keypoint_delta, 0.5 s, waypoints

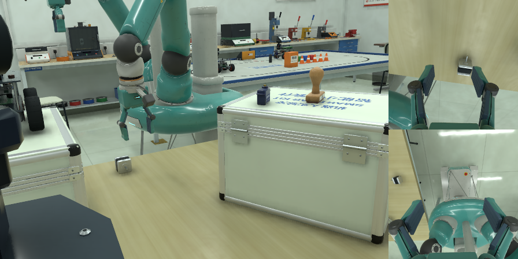R -462 12 1266, 0 100 0, -44 0 90, 96. L -170 286 946, 0 99 13, -86 7 -51, 64. Camera 420, -1 29 96, 100 5 0

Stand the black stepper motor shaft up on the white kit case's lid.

R500500500 L464565509461482549468494536
